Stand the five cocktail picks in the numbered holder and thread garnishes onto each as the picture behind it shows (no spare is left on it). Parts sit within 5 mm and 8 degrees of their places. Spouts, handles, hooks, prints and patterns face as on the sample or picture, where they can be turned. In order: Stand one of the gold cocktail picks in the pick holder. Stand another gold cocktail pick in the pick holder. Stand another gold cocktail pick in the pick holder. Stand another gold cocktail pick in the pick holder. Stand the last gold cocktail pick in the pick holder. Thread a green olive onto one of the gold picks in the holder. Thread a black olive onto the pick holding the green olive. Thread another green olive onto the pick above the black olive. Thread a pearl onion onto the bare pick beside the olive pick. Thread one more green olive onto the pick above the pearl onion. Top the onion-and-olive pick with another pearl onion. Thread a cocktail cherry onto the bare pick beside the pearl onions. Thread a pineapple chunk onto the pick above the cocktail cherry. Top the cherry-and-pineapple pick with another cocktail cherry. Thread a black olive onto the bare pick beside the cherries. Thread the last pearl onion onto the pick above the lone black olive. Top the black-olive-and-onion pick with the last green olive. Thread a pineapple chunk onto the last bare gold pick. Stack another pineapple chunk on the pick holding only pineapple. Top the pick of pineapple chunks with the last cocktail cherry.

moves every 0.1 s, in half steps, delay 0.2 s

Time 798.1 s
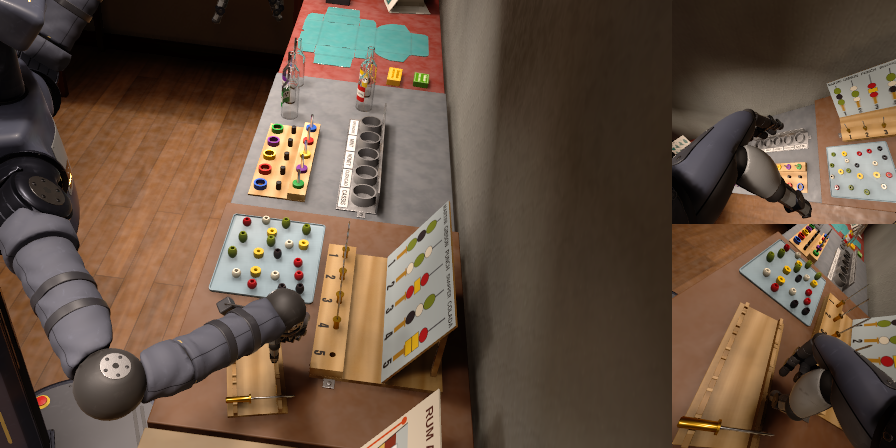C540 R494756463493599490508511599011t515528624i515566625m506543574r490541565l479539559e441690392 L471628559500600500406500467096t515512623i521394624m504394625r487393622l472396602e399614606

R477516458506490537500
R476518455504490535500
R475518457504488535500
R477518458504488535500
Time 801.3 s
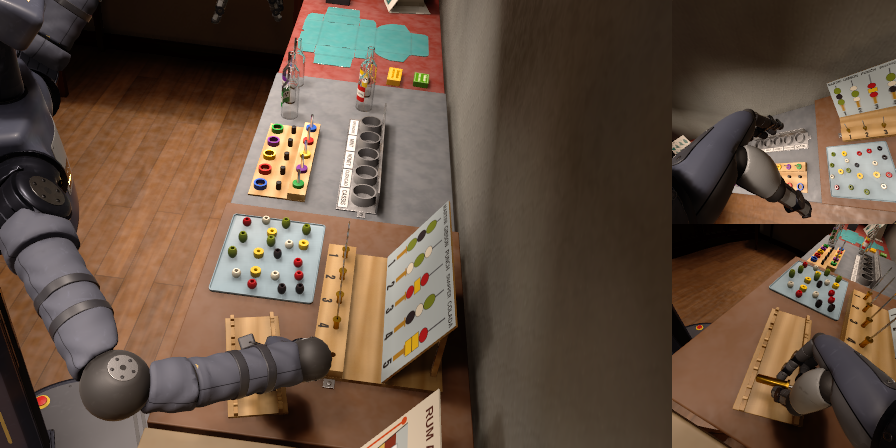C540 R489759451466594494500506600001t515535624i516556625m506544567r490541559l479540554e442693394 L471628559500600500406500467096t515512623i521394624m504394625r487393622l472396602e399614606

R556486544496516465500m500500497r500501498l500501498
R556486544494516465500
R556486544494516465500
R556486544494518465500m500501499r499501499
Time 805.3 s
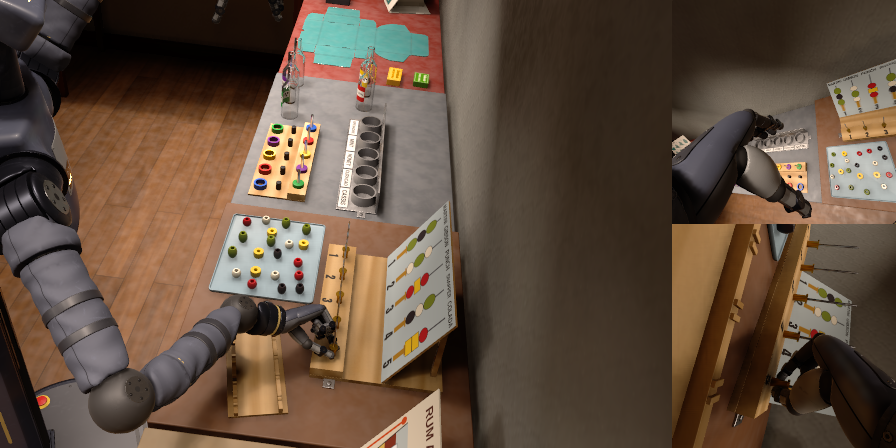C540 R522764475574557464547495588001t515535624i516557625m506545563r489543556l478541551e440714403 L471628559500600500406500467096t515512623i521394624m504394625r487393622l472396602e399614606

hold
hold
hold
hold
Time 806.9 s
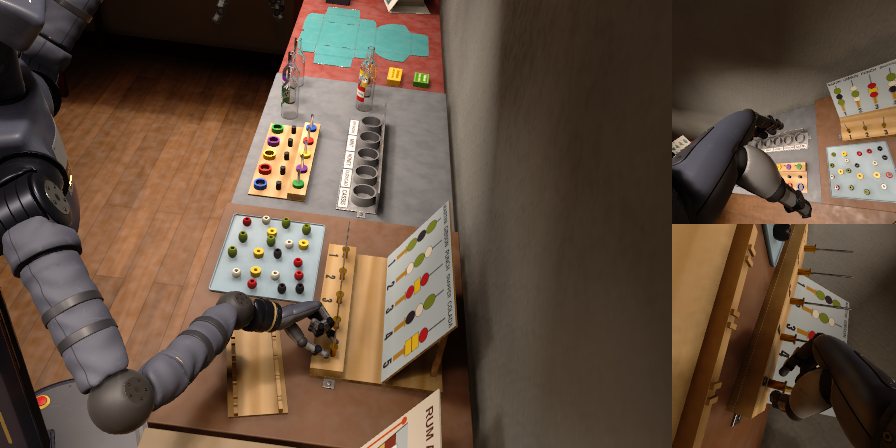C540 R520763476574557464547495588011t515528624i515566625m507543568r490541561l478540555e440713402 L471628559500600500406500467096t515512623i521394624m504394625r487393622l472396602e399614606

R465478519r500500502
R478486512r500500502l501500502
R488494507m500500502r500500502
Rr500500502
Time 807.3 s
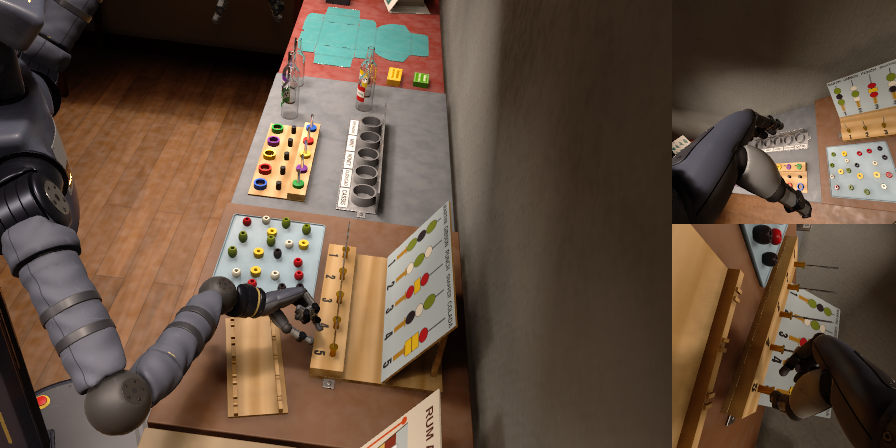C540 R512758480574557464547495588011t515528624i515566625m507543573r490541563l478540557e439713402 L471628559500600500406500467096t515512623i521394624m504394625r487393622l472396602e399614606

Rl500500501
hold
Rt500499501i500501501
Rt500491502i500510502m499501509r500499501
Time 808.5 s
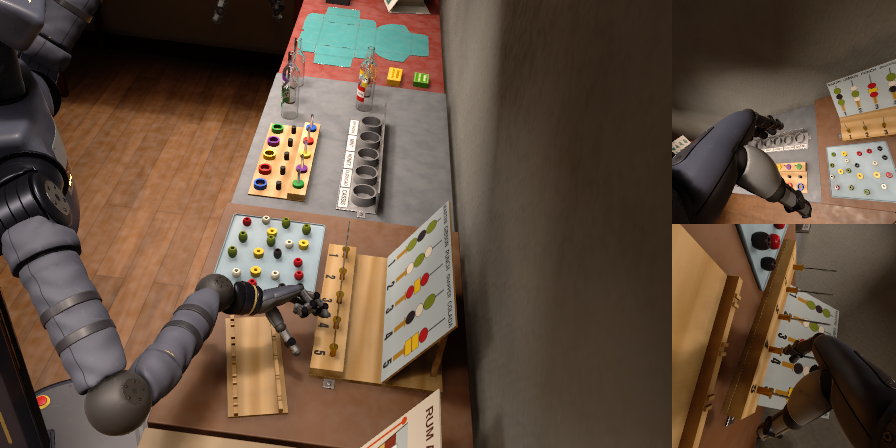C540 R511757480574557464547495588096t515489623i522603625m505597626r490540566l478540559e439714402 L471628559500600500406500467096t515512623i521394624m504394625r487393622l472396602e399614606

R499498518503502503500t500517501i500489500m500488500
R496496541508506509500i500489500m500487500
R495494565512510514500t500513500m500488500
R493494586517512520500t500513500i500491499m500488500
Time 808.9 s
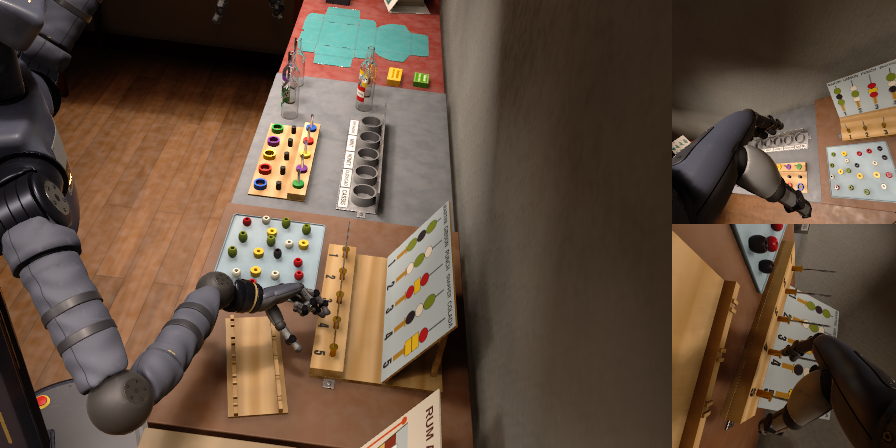C540 R511757483572559464548494587083t515498624i523596627m506596625r490540566l478540559e439714403 L471628559500600500406500467096t515512623i521394624m504394625r487393622l472396602e399614606

R492492598518512522500t500515500i500488500m500488500e539542585
R491492602518514522500t500514500i500488500m500488500e539536593
R491492602518514522500t500511500i500488500m500488500
R493494602520514523500i500488500m500490500
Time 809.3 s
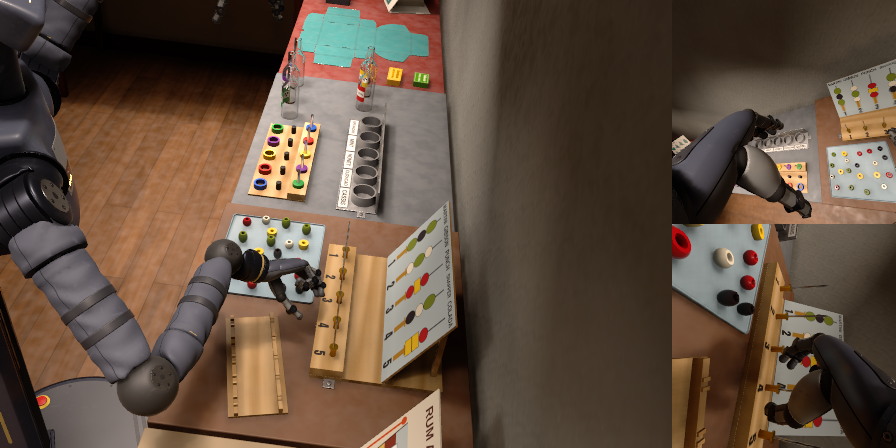C540 R509756498562571466556491583057t515512624i523586625m506583625r490540566l478540559e446723417 L471628559500600500406500467096t515512623i521394624m504394625r487393622l472396602e399614606

R495496601520514523500t500501500i500498500m500499500r500500499
R498498599520514523500t500498500i500499500m500499500r501500500
R499500600520514523500t500499500i500499500m500499500
R499502600520514523500t500505499i500495499m500495499r500500499l501500500
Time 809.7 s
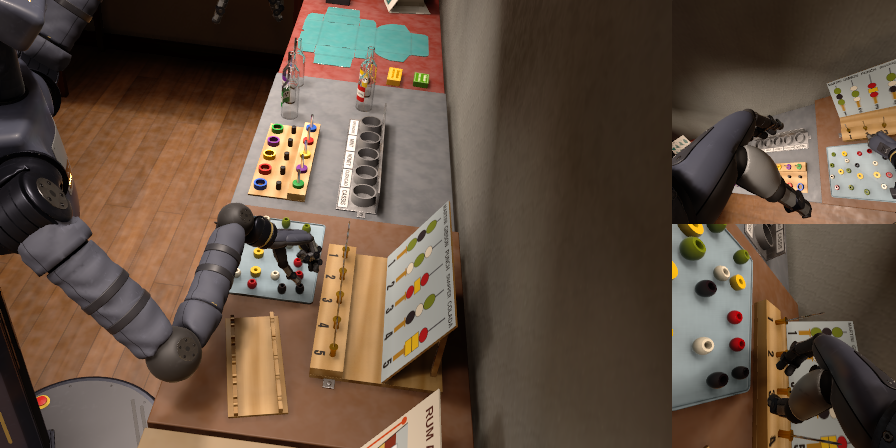C540 R507756523543586472567491574036t515522624i523573625m506573625r490540566l478540559e452730438 L471628559500600500406500467096t515512623i521394624m504394625r487393622l472396602e399614606

R502504599518514522500t500503500i500496500m500498500r499500500l501500501
R504508597518514522500t500504500i500499500m500498500l501500500e506494593
R508510598521514521500t500499501m500500501r500500501e502488590
R508512598521514521500i500499500e497484589
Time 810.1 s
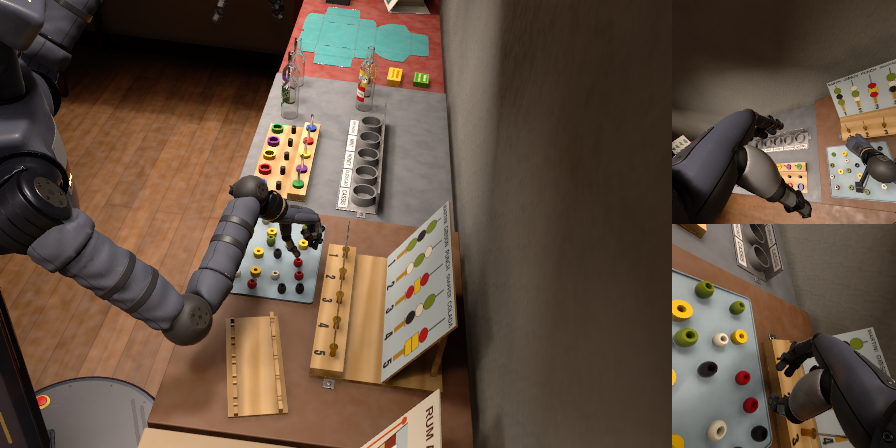C540 R506757542527594480575493566030t515524624i523570625m506569625r490540565l479540559e453732460 L471628559500600500406500467096t515512623i521394624m504394625r487393622l472396602e399614606

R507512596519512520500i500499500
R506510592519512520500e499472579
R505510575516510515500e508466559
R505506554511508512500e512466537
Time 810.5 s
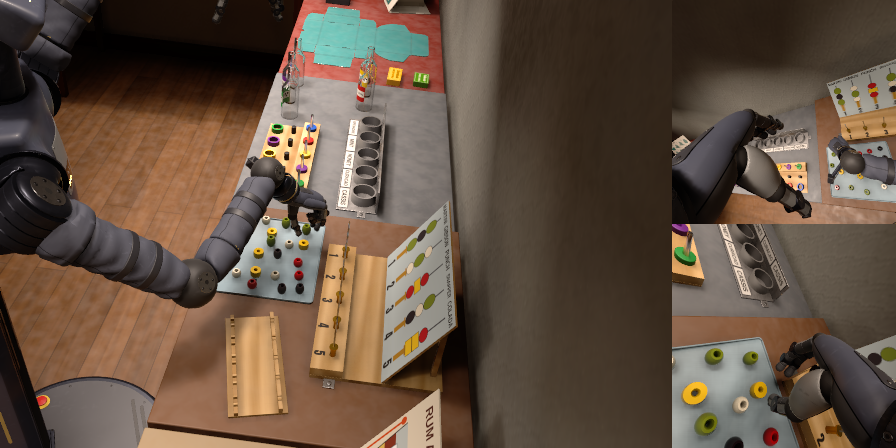C540 R507760566507599493582498557031t515523625i523569625m506570626r490540566l479540559e453728479 L471628559500600500406500467096t515512623i521394624m504394625r487393622l472396602e399614606

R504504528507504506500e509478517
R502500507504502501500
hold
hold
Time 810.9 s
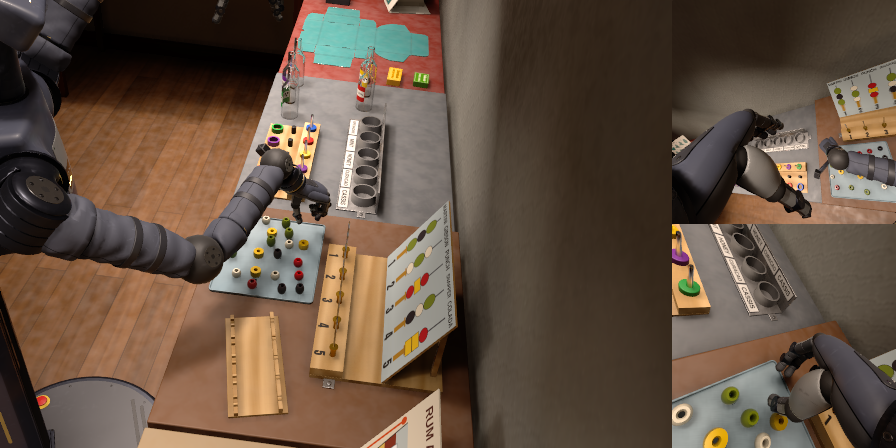C540 R508761576500600500585500552031t515523625i523569625m506570626r490540566l479540559e455721489 L471628560500600500406500467096t515512623i521394624m504394625r487393622l472396602e399614606

R481500492e503504482
R463502485e506510466
R451508477e501520461
R447514474t500506499i500497500m500495499
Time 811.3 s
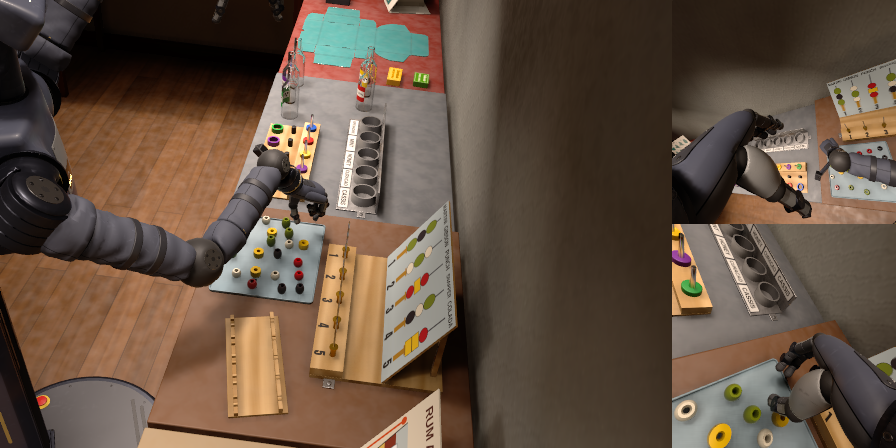C540 R505761575500600500585500552031t515523625i523569625m506570626r490540566l479540559e455722487 L471628560500600500405500467096t515512623i521394624m504394625r487393622l472396602e399614606

R465528483i500496500m500494499
R487540494t500506500i500496500m500494500
R500536500t500504500i500496500m500495500
R500524500t500503500i500496500m500496500
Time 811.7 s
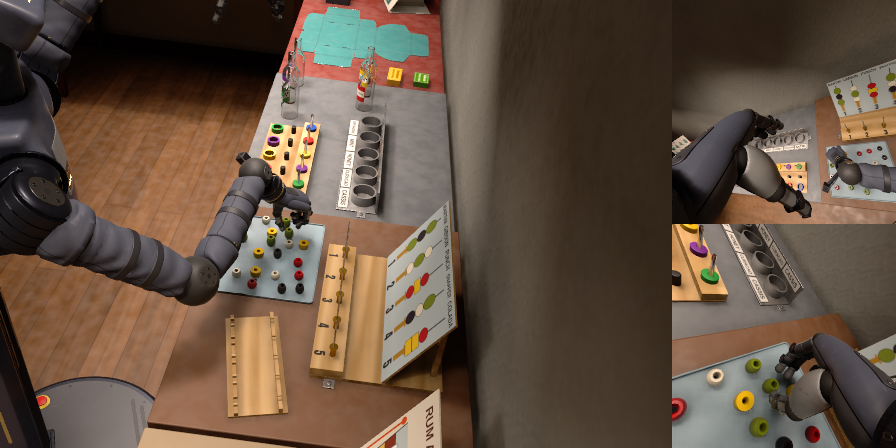C540 R497765571500600501585499552022t515528624i523566625m506565625r490540566l479540559e454727480 L471628559500600500406500467096t515512623i521394624m504394625r487393622l472396602e399614606

R500512500t500504500i500496500m500495500
Rt499500500i501500500m500499500
Rt500508498i500497499m500498499r500500499
Rt501516495i499493498m500494497r500500497l500500497
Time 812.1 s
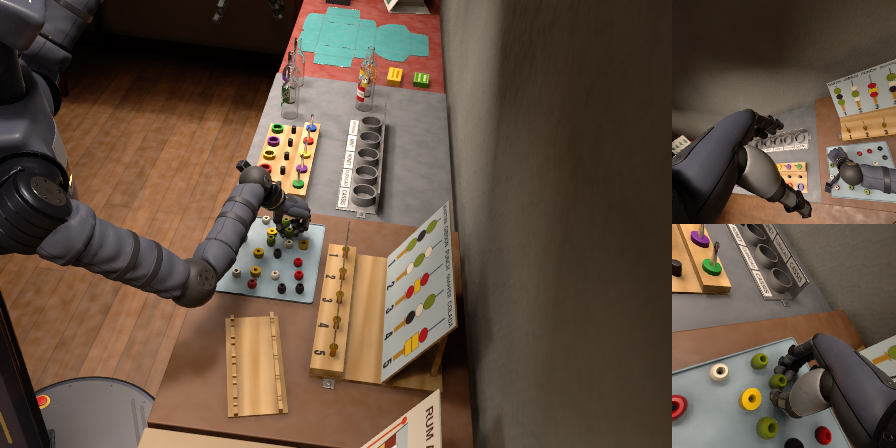C540 R497770571500600500585500552016t515530625i524563625m506560625r490540566l479540559e452729480 L471628559500600500406500467096t515512623i521394624m504394625r487393622l472396602e399614606

Rt502518494i498492497m499492496
Rr500500497
R500496500t502516495i498490497m499492497r500500497l501500498
R500478500m500494498l501501498
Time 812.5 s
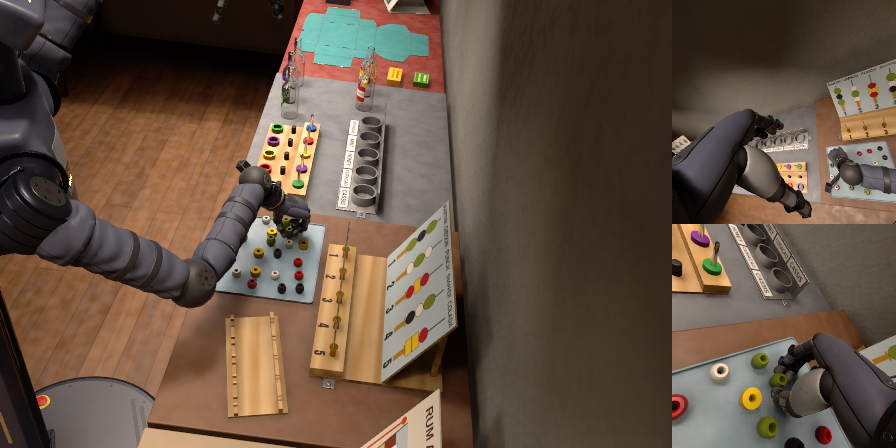C540 R497770571500600500585500552012t515534624i524563625m506559624r490540563l479540557e452729480 L471628559500600500406500467096t515512623i521394624m504394625r487393622l472396602e399614606

R502454499t501512497i499491498m501496499r500500497l501501498
R510432495r500500497l500500498
R520418487t501512496l500500498
R537416475t501514496i498489497m500495498r500501497l500500498
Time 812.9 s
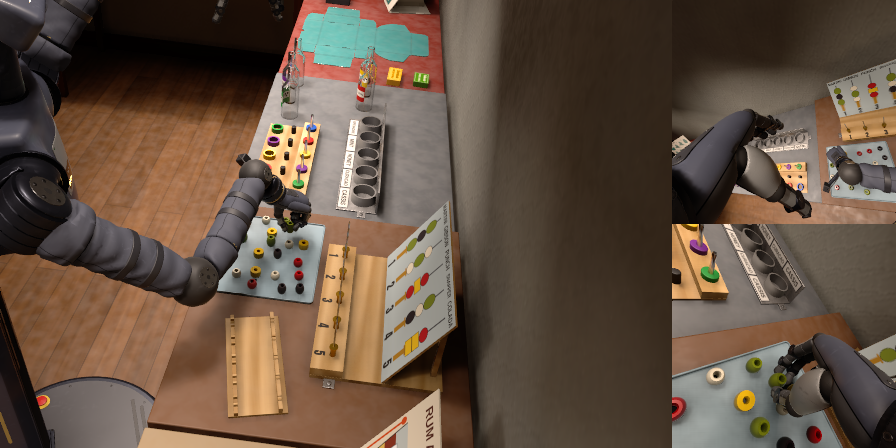C540 R497764570500600500585500552011t516534624i524563625m506558624r490540560l479540554e453728480 L471628559500600500406500467096t515512623i521394624m504394625r487393622l472396602e399614606

R550422465e537460482
R558426461
R562430460r499501499l500501499
R565438457
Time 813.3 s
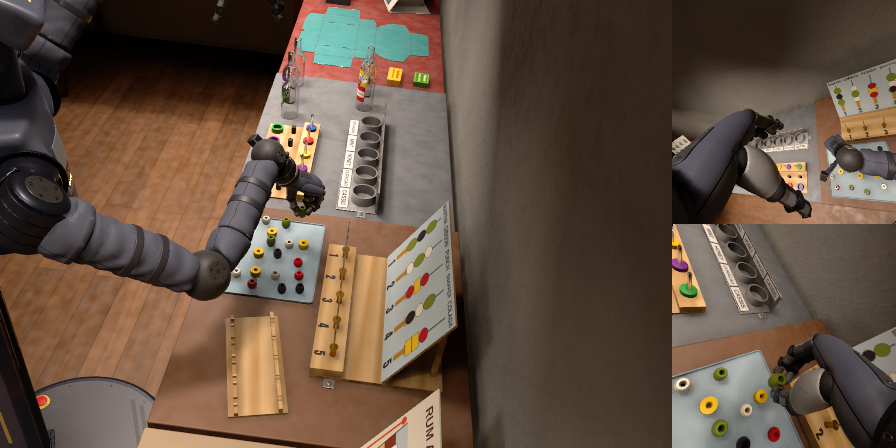C540 R504748566500600500585500552011t516534624i524562626m506557624r490541557l479540552e460721478 L471628559500600500406500467096t515512623i521394624m504394625r487393622l472396602e399614606

R570448454
R573464451t501514495r500502499l500501499
R571482452
R558494459
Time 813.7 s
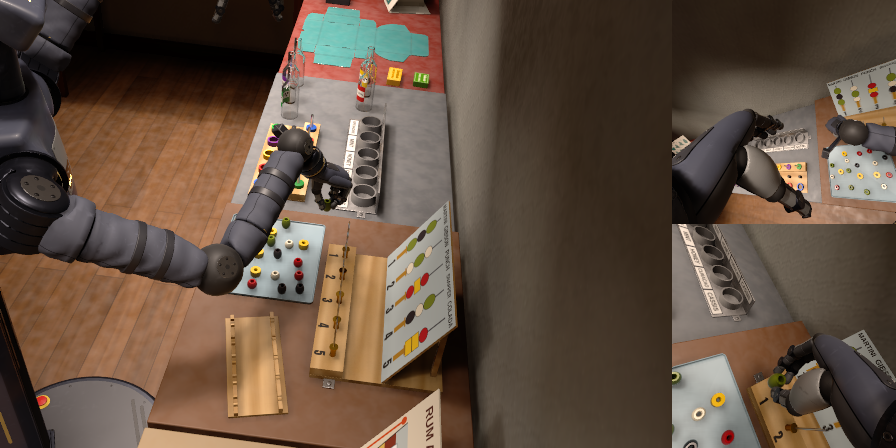C540 R518735557500600500585500552011t516534624i524562626m506557624r490541557l478541551e466713474 L471628559500600500406500467096t515512623i521394624m504394625r487393622l472396602e399614606

R542502473t501515495i498489496
R521502485t501514496
hold
R500500500i498490497
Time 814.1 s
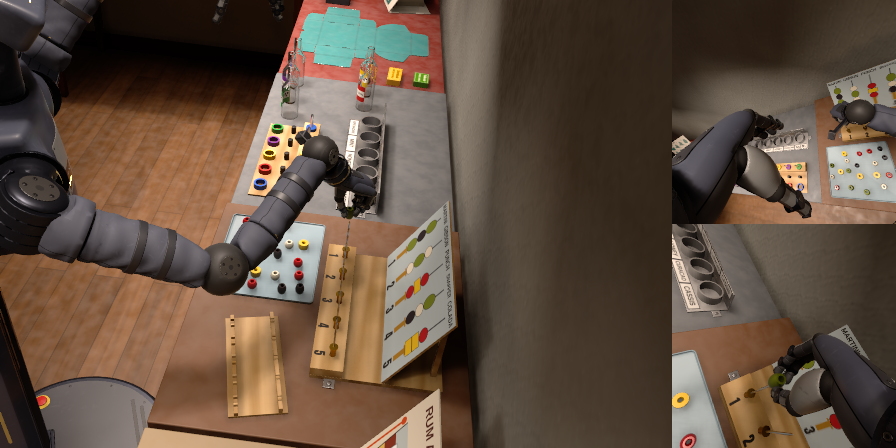C540 R531733548500600500585500552011t516534624i524562626m506557624r490543556l478542551e468709471 L471628559500600500406500467096t515512623i521394624m504394625r487393622l472396602e399614606

hold
R500502500
R501510498
R501520498
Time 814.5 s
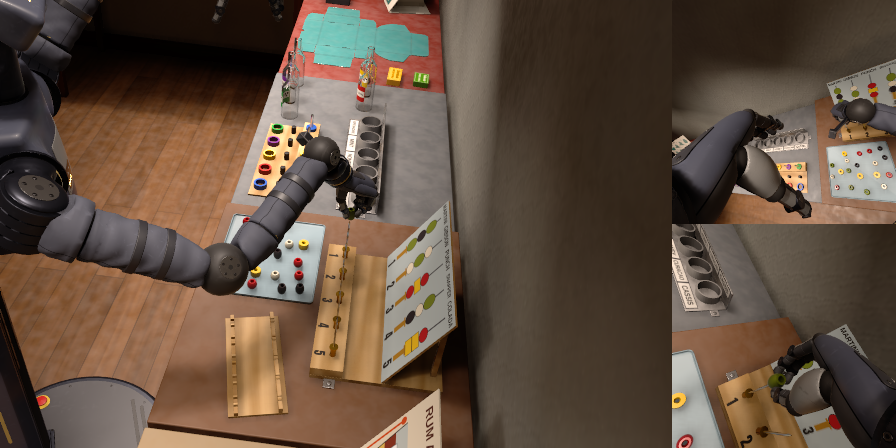C540 R531733548500600500585500552011t516534624i524562626m506557624r490543556l478542551e469709470 L471628559500600500406500467096t515512623i521394624m504394625r487393622l472396602e399614606

R501526498
R500530500t502514495m500496499
R500540500
R501554498t502516494i498488496
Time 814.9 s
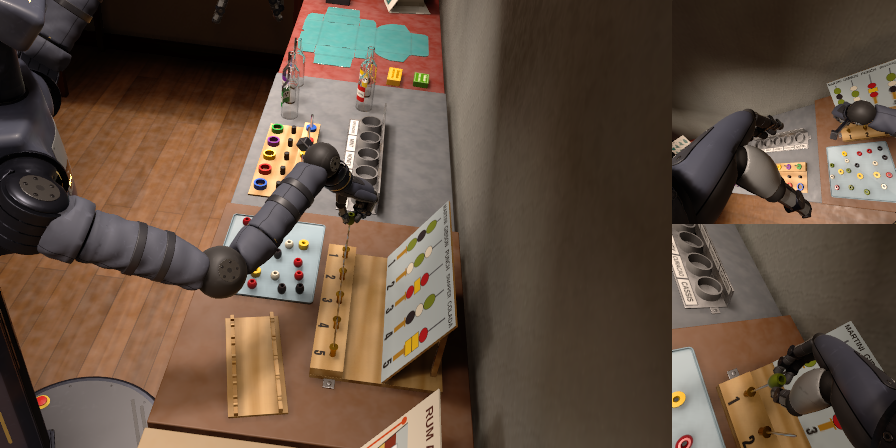C540 R531736548500600500585500552011t516534624i524562626m506557624r490543556l478542551e468710470 L471628559500600500406500467096t515512623i521394624m504394625r487393622l472396602e399614606

R501562498t502518494i498487496m499494498
R500564500t502520493i497486495m499494497
R500564500
R500558500e492514498
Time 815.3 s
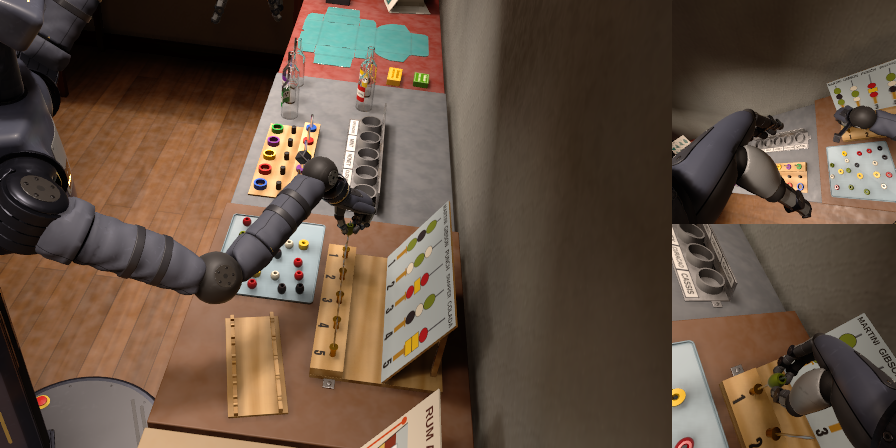C540 R532746548500600501585499552010t516534624i525562626m506557625r490543556l478542551e466714470 L471628559500600500406500467096t515512623i521394624m504394625r487393622l472396602e399614606

R499548498
R501538498
R501524498
hold
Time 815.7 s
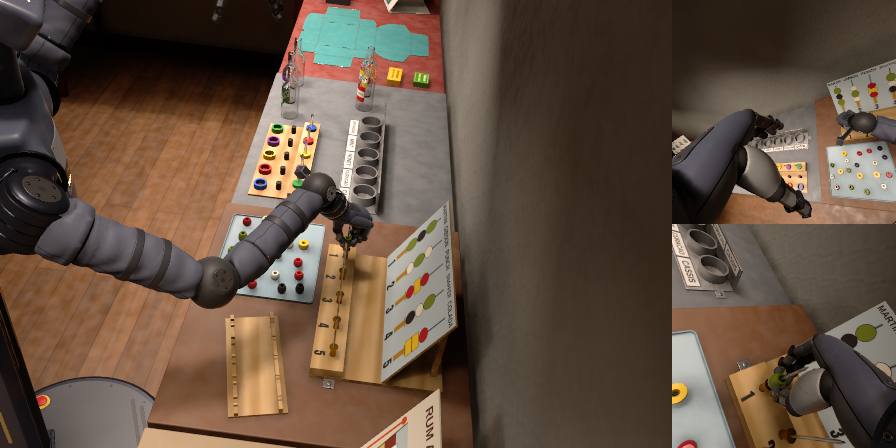C540 R531755548500600501585499552010t516534624i523562625m506556624r490543556l478542551e464717469 L471628559500600500406500467096t515512623i521394624m504394625r487393622l472396602e399614606

hold
hold
R501508498t501510497i499493498m500498499
R501506498t500501500i500499500m500499500
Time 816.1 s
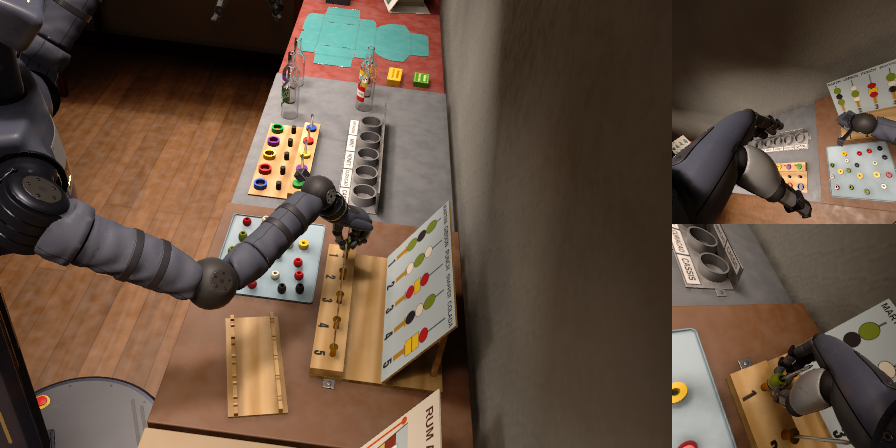C540 R531757548500600501585499552010t516534624i523562625m506556624r490543556l478542551e464717470 L471628559500600500406500467096t515512623i521394624m504394625r487393622l472396602e399614606

Rt500498500i500502500m500501500
Rt500497500i500503500m500503500
R500504500t500497500i500504500m500505500
Rt500493500i500507500m500511501r500499502l500499501
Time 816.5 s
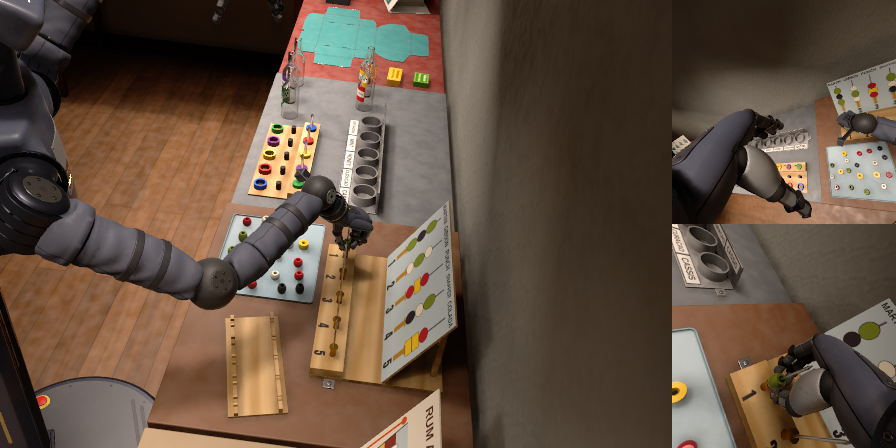C540 R532757547500600501585499552012t516532624i524563626m506556624r490543556l478542551e464717469 L471628559500600500406500467096t515512623i521394624m504394625r487393622l472396602e399614606

Rt500492500m500511501r500497503l501497503
Ri500503500m500509501r500498506l500499504
Rr500499504l501498504
R500498500m501502500l500499506
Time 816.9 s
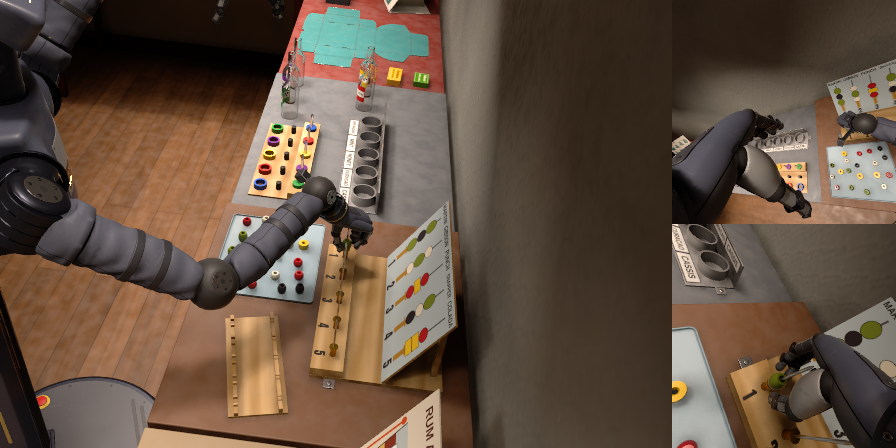C540 R532757547500600500585500552030t516525624i524571626m506568625r490541558l478540553e464718470 L471628559500600500406500467096t515512623i521394624m504394625r487393622l472396602e399614606

Rr500500502
Rr500500502
Rr500500502
Rr500500502l501500501
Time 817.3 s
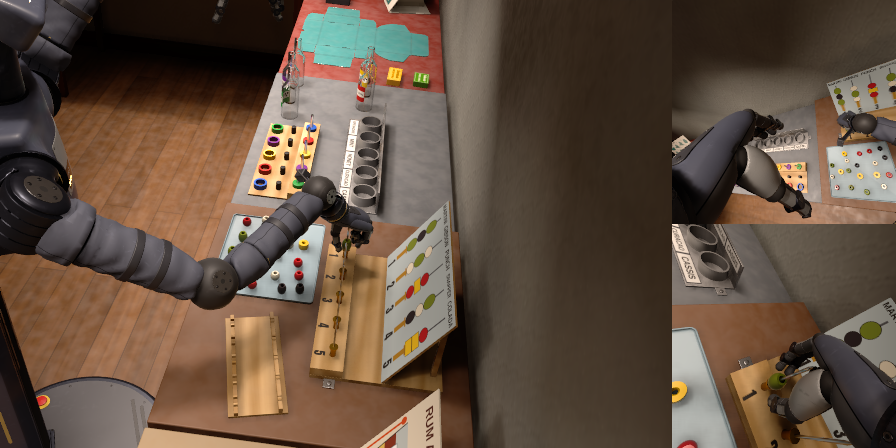C540 R532757547500600500585500552033t515523624i524571626m507571625r490541562l478539559e464717470 L471628559500600500406500467096t515512623i521394624m504394625r487393622l472396602e399614606

R500486500r500500502
R500466500r500500502
R500438500
R498416499
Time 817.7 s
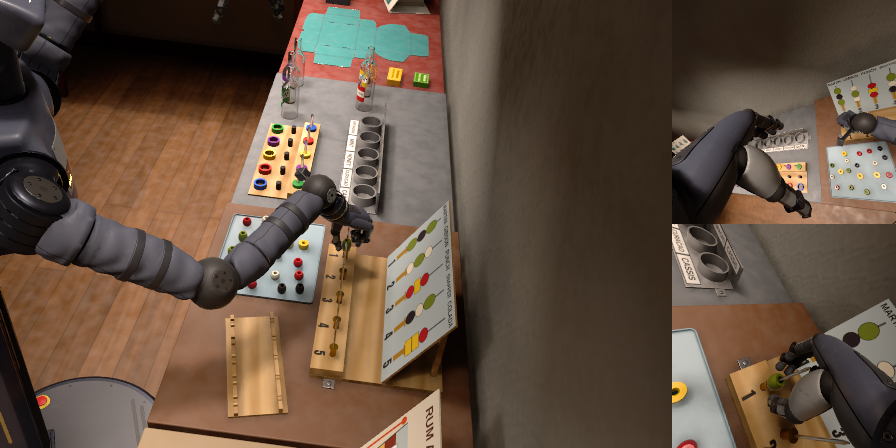C540 R531756547500600500585500552033t515523624i524571626m507571625r490540564l479539560e464717470 L471628559500600500406500467096t515512623i521394624m504394625r487393622l472396602e399614606

R493404496t500502500i500497500m500499500
R484404489500498500500t500507499i500495499m500497499r500500499l500500498
R467430471500496500500t500502500i500498500m500499500r500500501l500500499
R441474451499492502500i500501500l500501500
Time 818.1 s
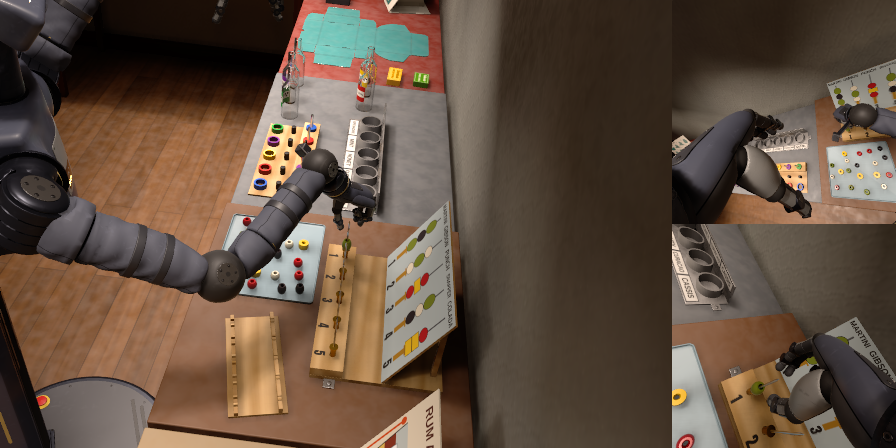C540 R531737547500600500585499552031t516523624i524569626m507570625r490540566l479539560e467712469 L471628559500600500406500467096t515512623i521394624m504394625r487393622l472396602e399614606

R426516438499490502500r500500501l500500501
R425540436499490502500e472542412
R435560443499490502500
R449578454499488502500
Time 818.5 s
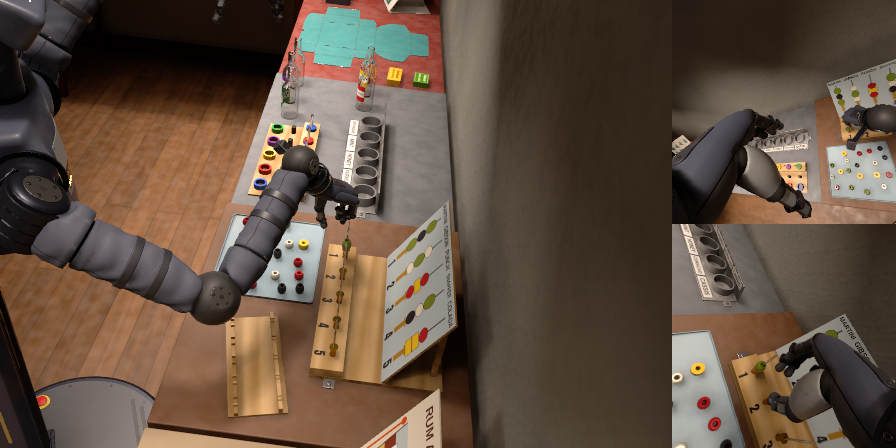C540 R520732539501600500583499556028t515525624i524569626m507569625r490540566l479539559e466715458 L471628560500600500406500467096t515512623i521394624m504394625r487393622l472396602e399614606

R461590463499488502500
R470594468500490500500
R476582474500492500500
R482562482500494500500
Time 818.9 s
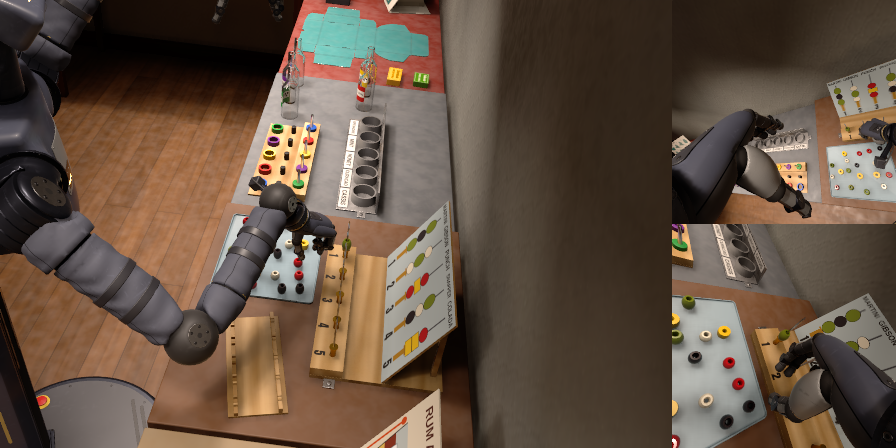C540 R509747528500600500578500563029t515525624i524569626m507569625r490540566l478539560e458723443 L471628559500600500406500467096t515512623i521394624m504394625r487393622l472396602e399614606

R491538489500496500500
R495518494
hold
hold
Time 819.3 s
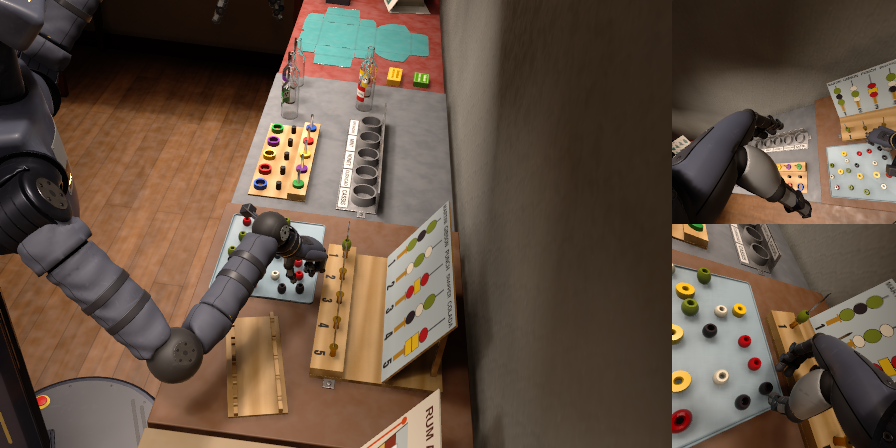C540 R505761524500600500575499566029t515525624i524569626m507569625r490540566l478539560e452728437 L471628559500600500406500467096t515512623i521394624m504394625r487393622l472396602e399614606

hold
hold
hold
R502500501
